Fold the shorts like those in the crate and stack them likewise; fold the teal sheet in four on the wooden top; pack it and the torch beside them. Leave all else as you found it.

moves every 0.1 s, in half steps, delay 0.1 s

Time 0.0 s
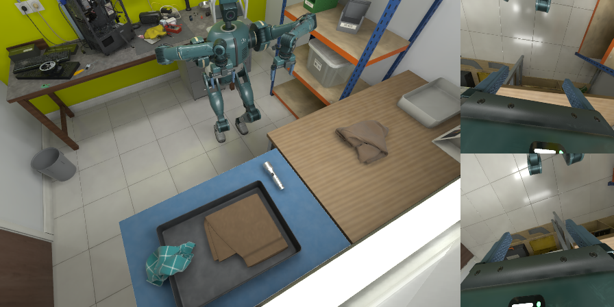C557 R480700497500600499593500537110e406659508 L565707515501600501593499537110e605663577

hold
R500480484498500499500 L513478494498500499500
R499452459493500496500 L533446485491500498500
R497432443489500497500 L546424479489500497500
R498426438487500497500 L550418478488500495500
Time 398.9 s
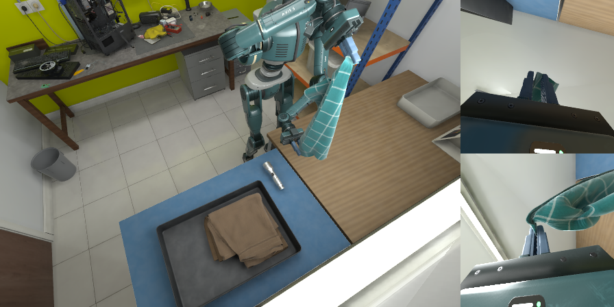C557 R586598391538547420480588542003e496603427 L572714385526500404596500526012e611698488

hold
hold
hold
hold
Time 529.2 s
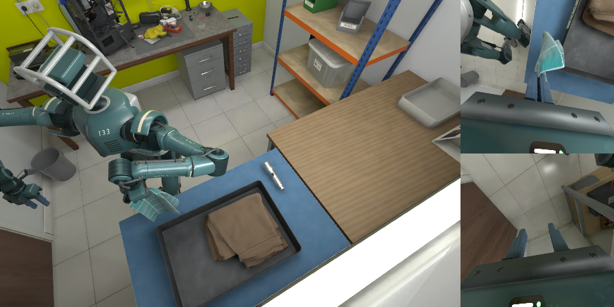C557 R273726332504598483598499520044e227655401 L411688329494599511543512411003e478663348

L551508496
L537510477498500499500
L528512467497500497500
L526512466497500497500
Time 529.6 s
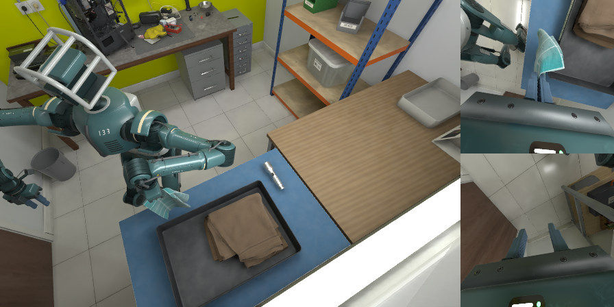C557 R273725332504598483598499520044e227655401 L422690329494599511543513410003e484666358

L524512466496500499500
L520512466
L517512464498500499500
L515512465
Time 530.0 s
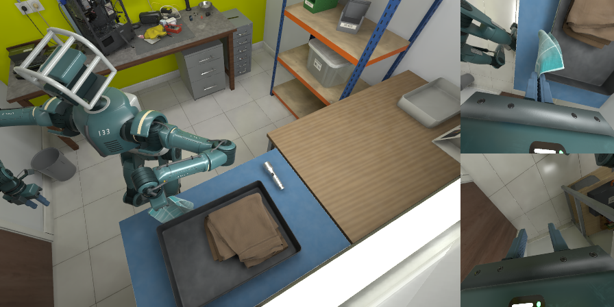C557 R273725332504598483598499520044e227655401 L427692322495599509543510410003e484667360

L515512465
L516512467498500499500
L509508479
L502502493
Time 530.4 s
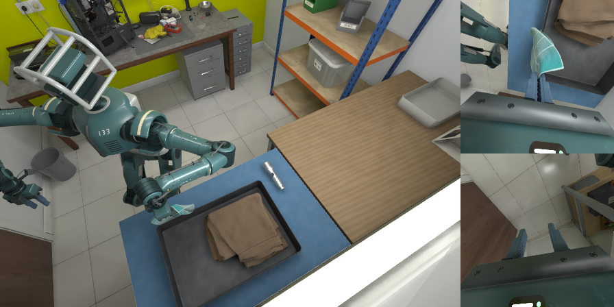C557 R273726332504598483598499520044e227655401 L431695314496600508543509410003e484667358

hold
hold
hold
hold
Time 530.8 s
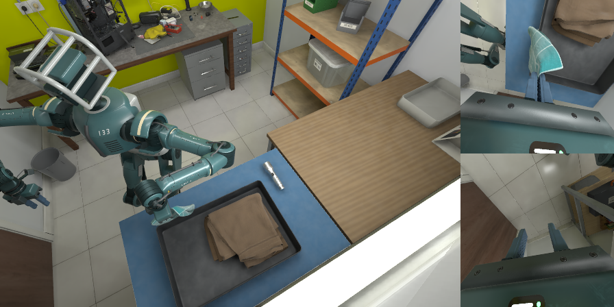C557 R273726332504598483598499520044e227655401 L431695313496600508543508410003e484667358

hold
hold
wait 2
L506510484
L512520468
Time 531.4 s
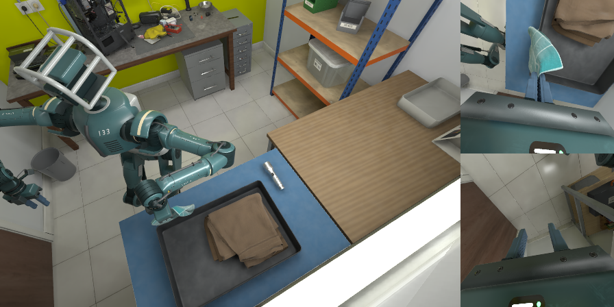C557 R273726332504598483598499520044e227655401 L431695313496600508543508410003e484667358

L515526463
L515524463
L515524463
L516524460
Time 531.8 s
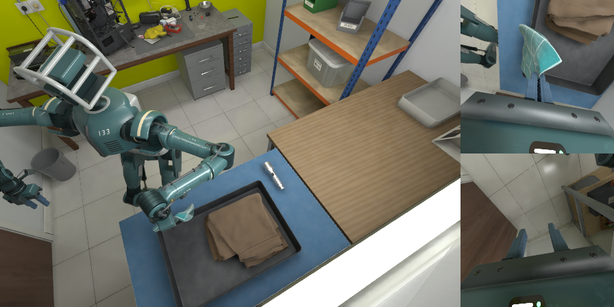C557 R273726332504598483598499520044e227655401 L434700306496600508543509410003e483668356

L516524460
L515524463
L512524468e494496493
L511526472501500502500
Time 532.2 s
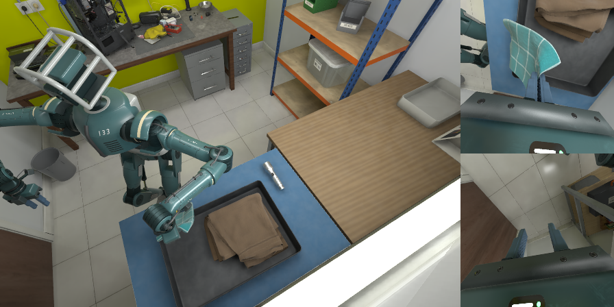C557 R273726332504598483598499520044e227655401 L437706298497600508543509410003e481669353

L512526474
L510528476
L510526475
L510524475
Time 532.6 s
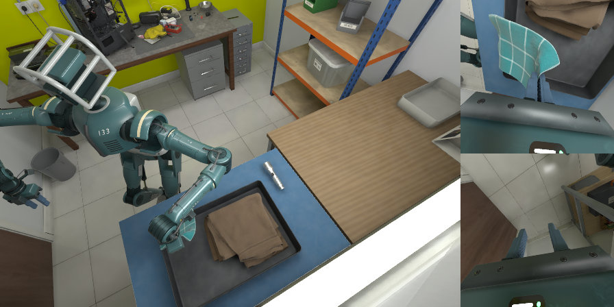C557 R273726332504598483598499520044e227655401 L439711292496600508543509410003e480669351

L510526475500500500500
L510526476
L510526475
L510524476
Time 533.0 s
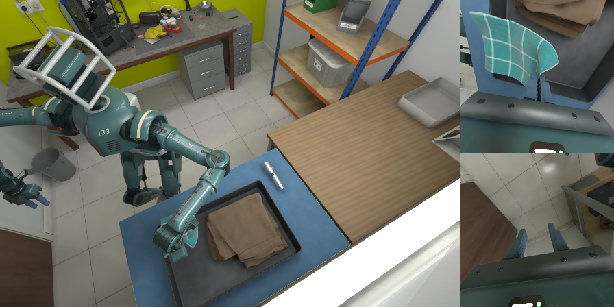C557 R273726332504598483598499520044e227655401 L442717287496600509543510410003e479670349

L506516486500500500500
hold
hold
hold
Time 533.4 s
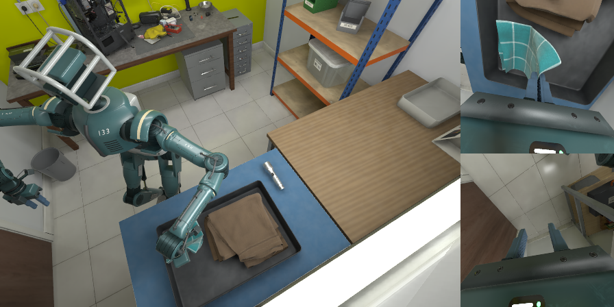C557 R273726332504598483598499520044e227655401 L443721284496600509543510410003e478670347

hold
hold
hold
hold
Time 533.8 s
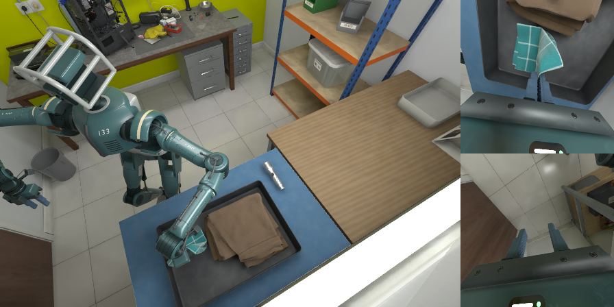C557 R273726332504598483598499520044e227655401 L443720284496600509543510410003e478670347

hold
hold
hold
hold
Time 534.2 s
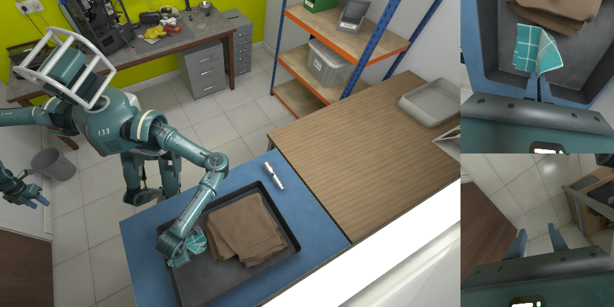C557 R273726332504598483598499520044e227655401 L443720284496600509543510410003e478670347

L506510486
L512520474
L514524469
L514524469498500499500
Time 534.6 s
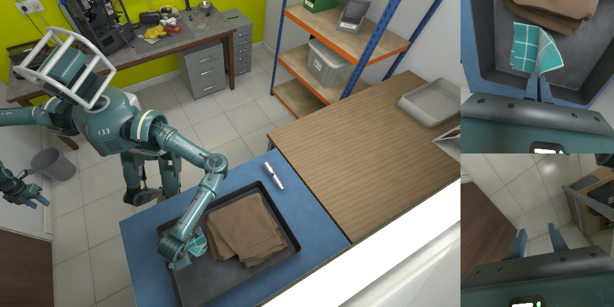C557 R273726332504598483598499520044e227655401 L444722281496600509543510410003e477671345

L512522470
L514522469
L514524469498500499500
L514524469
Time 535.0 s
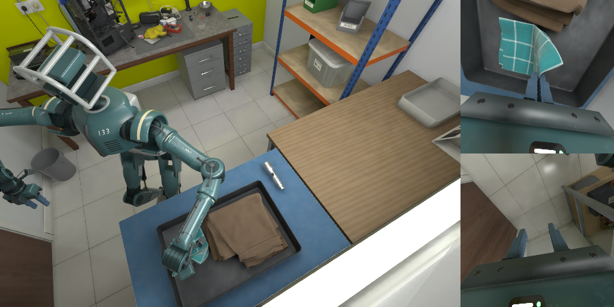C557 R273726332504598483598499520044e227655401 L447727275496600508543509410003e474672341

L512522470e485500481
L512522470498500499500
L513518472496500499500
L512518474
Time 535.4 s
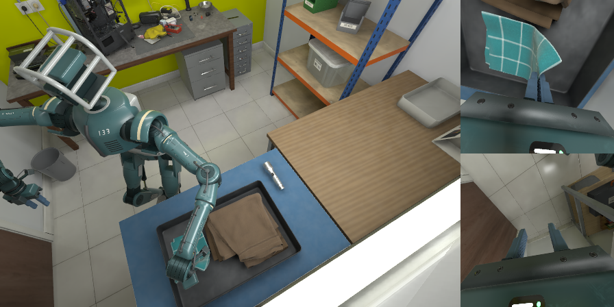C557 R273726332504599483598500520044e227655401 L450732268497600507543507410003e470673337

L512516476
L510516476498502499500
L510516476
L512516476498500499500
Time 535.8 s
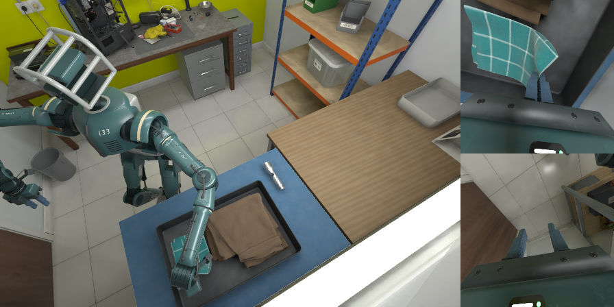C557 R273726332504598483598499520044e227655401 L453736263497600505543506410003e467674334

L512516476498500499500
L511514478498500499500
L507508488498500499500
hold
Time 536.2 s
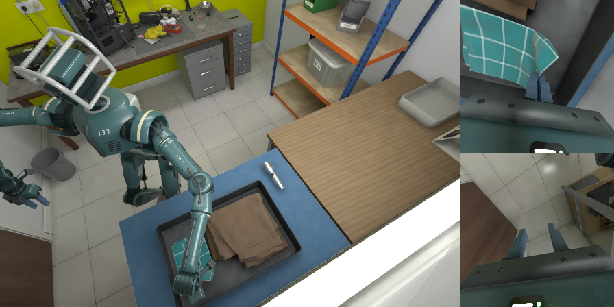C557 R273726332504598483598499520044e227655401 L455739258498600504543504410003e463676330

L500500500
hold
hold
L503506495
L504512493502500501500
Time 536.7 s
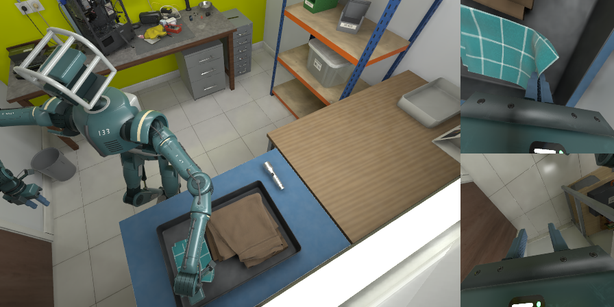C557 R273726332504598483598499520044e227655401 L455740257499600503543503410003e463676330

L504516491
L502516491502500501500
L504516491502500501500
L504516491502502501500
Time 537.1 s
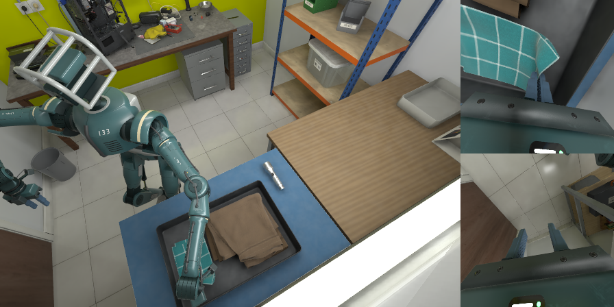C557 R273726332504598483598499520044e227655401 L456743256498600505544505410003e460677327

L504514493502502501500
L503512495502500501500
L503514495502500501500
L501514496502500501500
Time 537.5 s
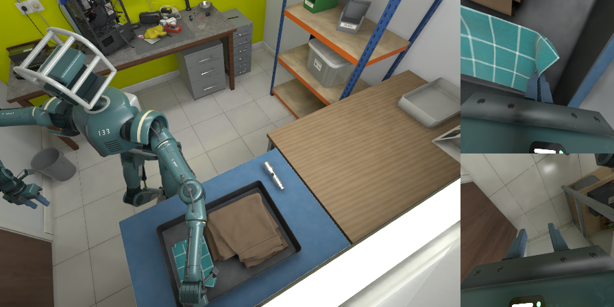C557 R273726332504598483598499520044e227655401 L457746254497600507543508410003e455679324

L501514496502500501500
L503512497502500501500
L501508498
hold
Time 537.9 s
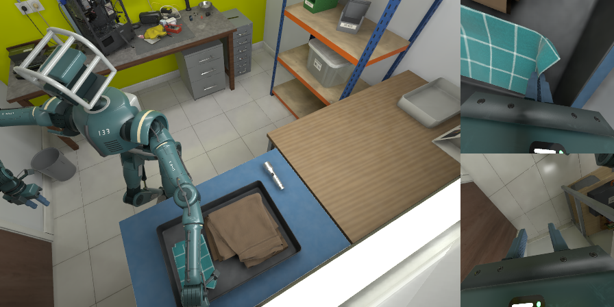C557 R273726332504598483598500520044e227655401 L457748253495600509543510410003e450681322

hold
hold
L501500498495500497510
L503500495490500494514
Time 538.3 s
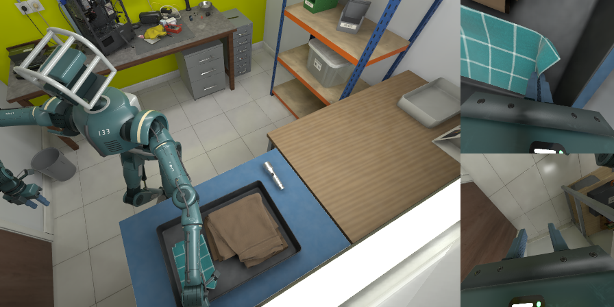C557 R273726332504598483598499520044e227655401 L458749253496600509543510410003e450681321

L503500497488500493500
L501500498488500493510
L499498498488500495500
L499496498491500496500
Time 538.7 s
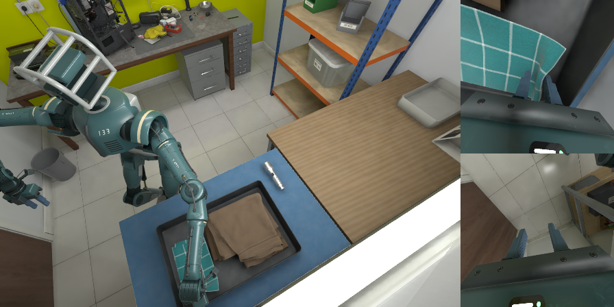C557 R273726332504598483598499520044e227655401 L458749252500600500543500410027e457680326

L502484499
L500472500498500499500
L500466500
L501466502498500499500e512478507
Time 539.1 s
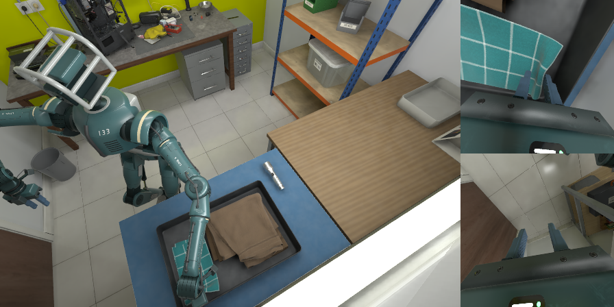C557 R273726332504598483598499520044e227655401 L458745252502600496543495410027e461679328

L498458507
L495446512
L495442514
L495442518501500502506
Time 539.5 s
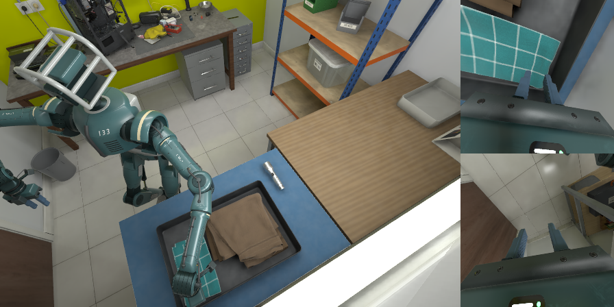C557 R273726332504598483598499520044e227655401 L457735254503600495543494410027e464674331

L494442537502500501500
L493442558504500501512
L492442569504500501500
L492442569505500503506
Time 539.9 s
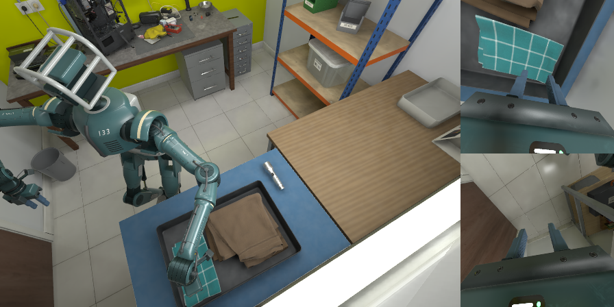C557 R273726332504598483598499520044e227655401 L456722263502600496544496410039e470670337

L491444567505502503500
L490448563505502503500
L495466541
hold
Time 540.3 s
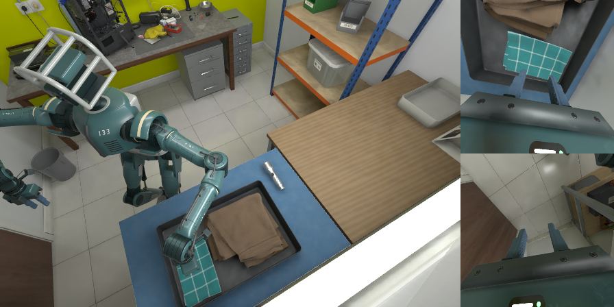C557 R273726332504598483598499520044e227655401 L454711276500600499543499410045e477668346

hold
hold
L524500529502488499500
L549500557500476500503
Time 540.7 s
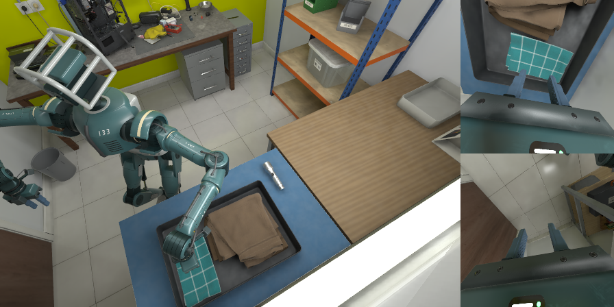C557 R273726332504599483598499520044e227655401 L454710277500600500544500410045e478668347

L563500572500472500500
L561500570501472502504
L560502569501472502500
L560502569500472500500
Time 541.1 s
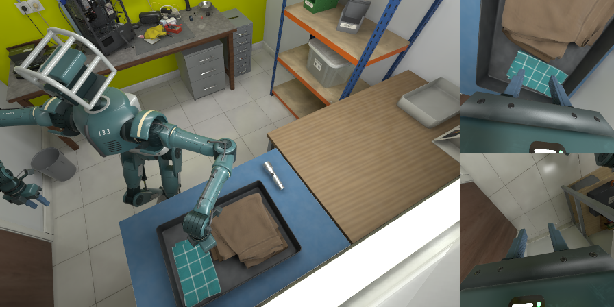C557 R273726332504598483598499520044e227655401 L467710292500600499561500421050e485669362

L560500569502472499500
Re500498500 L560500569502474499503e513514571
L560500569500474500500
L563502570500472500500
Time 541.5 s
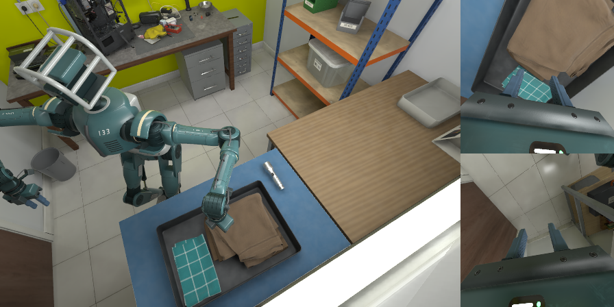C557 R273726332504598483598499520044e227655401 L480710307500600499576500435053e489671378

L563500570502472499500
L560502569502472499503
L559506565500470500500e497494563
L561510564500468500500
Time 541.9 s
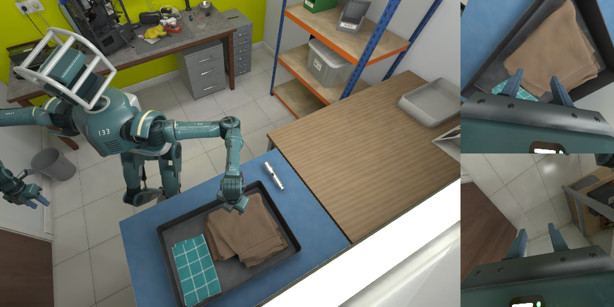C557 R273726332504598483598499520044e227655401 L493711322500600500588500453056e490673393

L563510562500468500500
L563512562500468500500
L563512564500468500500
L563512564500468500503
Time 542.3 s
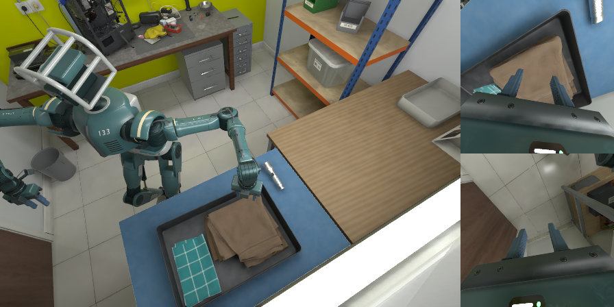C557 R273726332504598483598499520044e227655401 L507713335500600499597500475056e488672406

L563512564502468499500e489504536
L563512564502468499500e491508527
L563512562500466500500
L561512562500466500500
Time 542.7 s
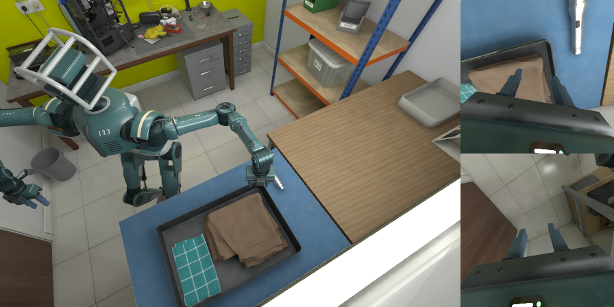C557 R273725332504598483598499520044e227655401 L520715349500600500600500499059e486673414

L561512564500468500500
L561514562500470500500
L549528551500472500500
L535544538500478500500
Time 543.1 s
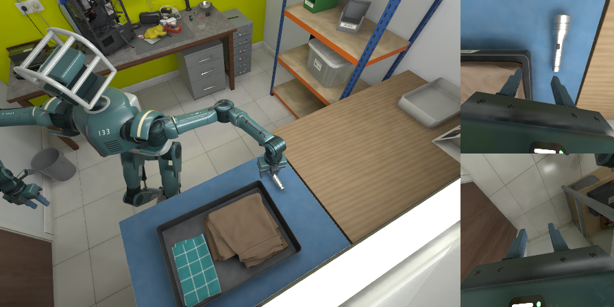C557 R273726332504598483598499520044e227655401 L533719363500600500597500523059e484673419

L527550532500480500500
L527550530500480500500
L527550532500480500500
L525548530502482499500
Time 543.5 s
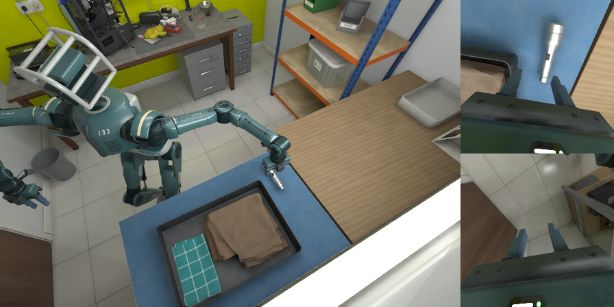C557 R273726332504598483598499520044e227655401 L539729370499600499593501537059e483676420

L515530519
L506510507499496498500
hold
L500498500500500500500
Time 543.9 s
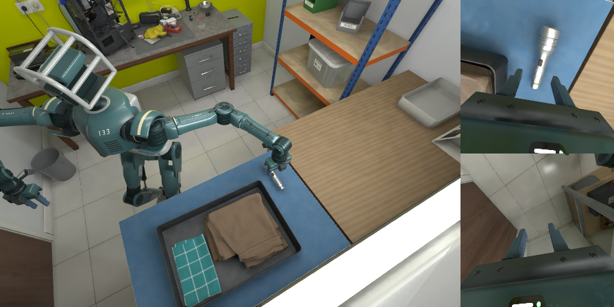C557 R273726332504598483598499520044e227655401 L542735373500600500590500544059e483678420

hold
L499500498
hold
hold
L504520499500500500497
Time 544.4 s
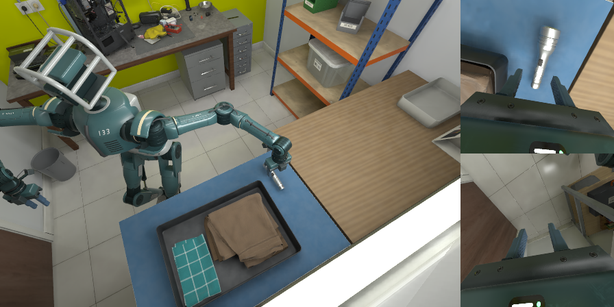C557 R273726332504598483598499520044e227655401 L542734373500600500590500543059e483678420

L508538498500502500494
L512548497
L512546497
L508538498
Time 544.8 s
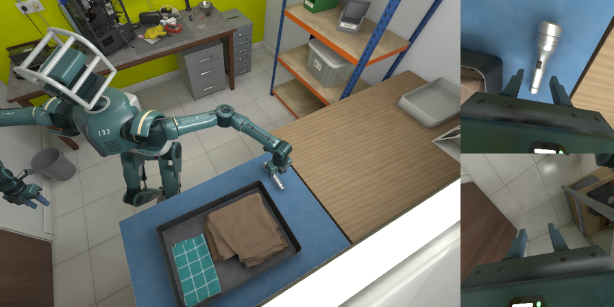C557 R273726332504598483598499520044e227655401 L544742373500600500591500543053e484680418

L502530499500500500497
L500526500
L500526500
L500526500
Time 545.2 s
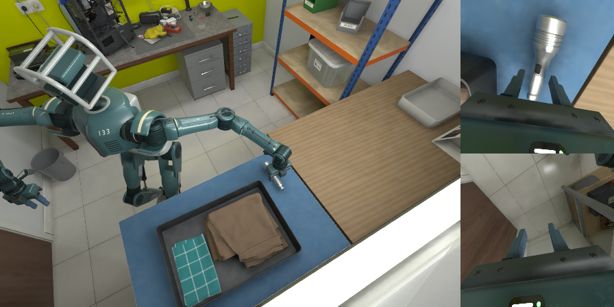C557 R273726332504598483598499520044e227655401 L544749373500600500591500542050e484683416

L500524500
L500514500
hold
hold
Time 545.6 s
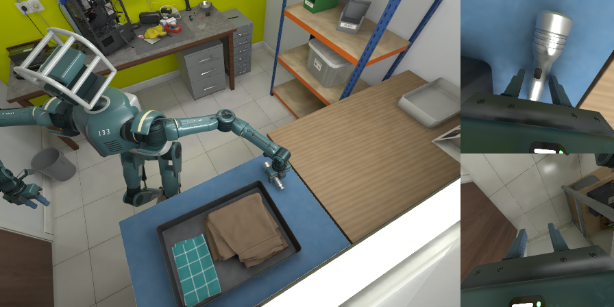C557 R273726332504598483598499520044e227655401 L544753372500600500591500542050e484685415

L501500502500500500483
Le498508501
L500500500
hold
hold
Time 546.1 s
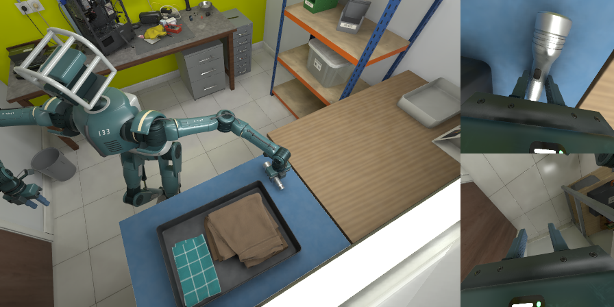C557 R273726332504598483598499520044e227655401 L544753373500600500591500542033e484686415

L500500500500500500484
hold
hold
hold
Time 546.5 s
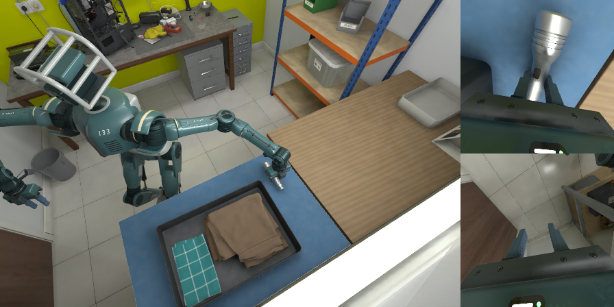C557 R273726332504598483598499520044e227655401 L544753373500600500591500542029e484686415

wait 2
L500478500
L500458500
L500446500
L498444501
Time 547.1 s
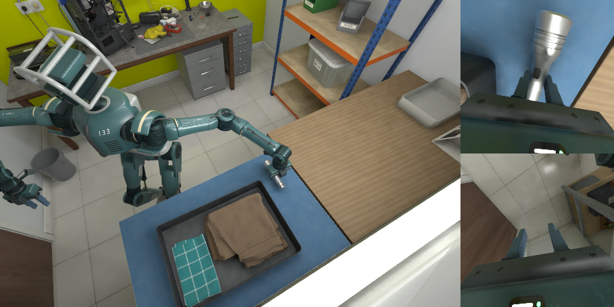C557 R273726332504598483598500520044e227655401 L544747373500600500591500542029e484684416

L495436497
L491428496
L488422495500502500500
L483428492500504500500
